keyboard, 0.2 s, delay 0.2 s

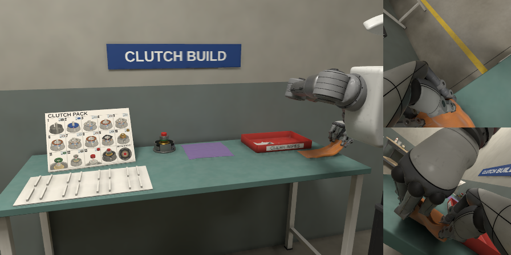R 821 499 1643, -48 87 -12, -84 -50 -20, 0, tips 17 42 136, 27 56 136, 7 57 136, -11 47 60. L 839 497 1555, -48 87 -10, -84 -49 -21, 0, tips 17 -41 136, 25 -54 136, 7 -55 136, -11 -47 60. Base. Camera 564, 0 25 97, 100 0 0

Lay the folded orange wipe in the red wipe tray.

R> r1 L> r1
